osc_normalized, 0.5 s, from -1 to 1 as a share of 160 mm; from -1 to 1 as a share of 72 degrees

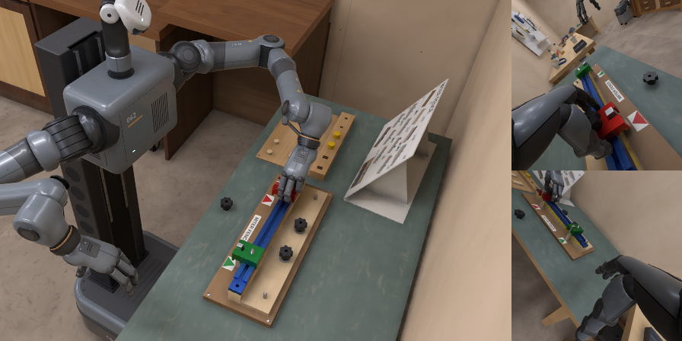R 339 -421 182, 0 0 -100, 91 42 0, 96, tips 17 -13 122, 29 106 123, 6 107 125, -18 107 121. L 522 128 85, 1 0 -100, -10 99 0, 63, tips 17 -7 124, 27 -86 125, 6 -86 125, -13 -40 67. Camera 907 -858 1179, -32 64 -70, 86 50 6

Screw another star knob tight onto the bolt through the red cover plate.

[-0.001, 0.000, 0.000, 0.000, 0.000, 0.000, -1.00, 0.000, 0.000, 0.000, 0.000, 0.000, 0.000, 0.000, 0.000, 0.000, 0.000, 0.000, 0.000, 0.002, -0.008, 0.167, 0.000, 0.000, 0.080, -0.31, 0.000, 0.000, 0.000, 0.000, 0.000, 0.000, 0.000, 0.000, 0.000, 0.000, 0.000, 0.000]
